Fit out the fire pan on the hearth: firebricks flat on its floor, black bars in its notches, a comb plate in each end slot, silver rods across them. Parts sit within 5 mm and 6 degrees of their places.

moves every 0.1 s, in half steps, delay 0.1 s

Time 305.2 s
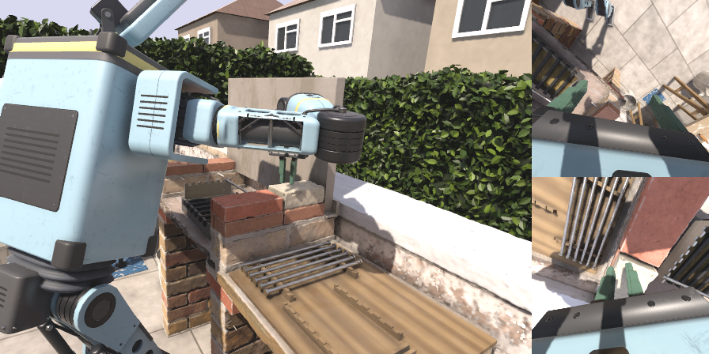C515 R523569481501600500410501543019e535519405 L359530556500600500409500542109e288504546

R562532395500544500500e451472386
R557554402500540500500
R554570411500538500500
R549584420500538500500
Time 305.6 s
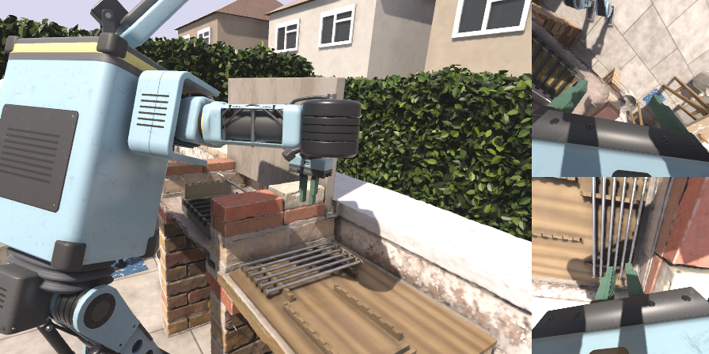C515 R536580459501600500427501568019e524513383 L359530556500600500409500542109e288505546

R543594430500538500500
R536588442500534500500e486496480
R530576453500530500500
R519558472500518500500
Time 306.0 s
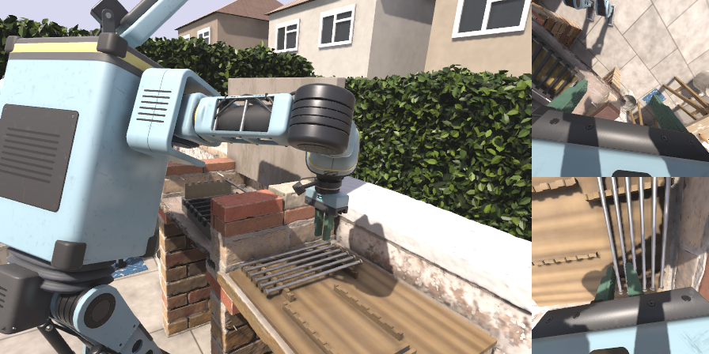C515 R543597447500600499444501583019e521511379 L359530556500600500409500542109e288504546

R508542486
R502528497
R500518500
R500510500
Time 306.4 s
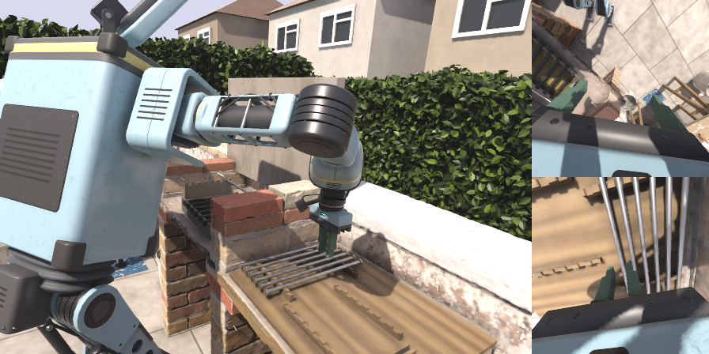C515 R545606444500600499448501586019e522512380 L359530556500600500409500542109e288504546

hold
hold
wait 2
R502514501
R502532501503502499500
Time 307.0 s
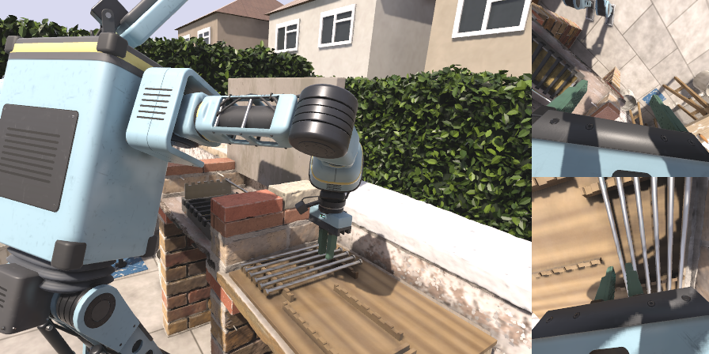C515 R545606444500600499448501586019e523512381 L359530556500600500409500542109e288504546

R502544501
R500546500
R500544500
R500536500
